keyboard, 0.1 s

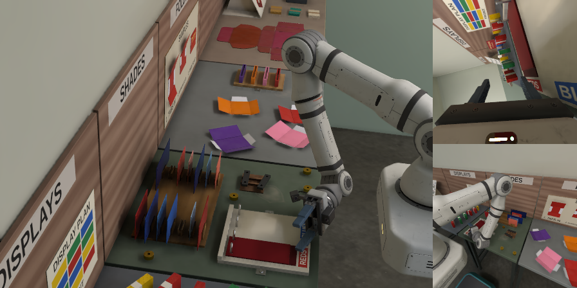R 258 995 1256, -53 14 -84, 19 98 4, 68. Base. Camera 1067, 3 51 86, 100 -5 0

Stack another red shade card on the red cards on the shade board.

> a3 r2 w2 i2 q2 j2 x37
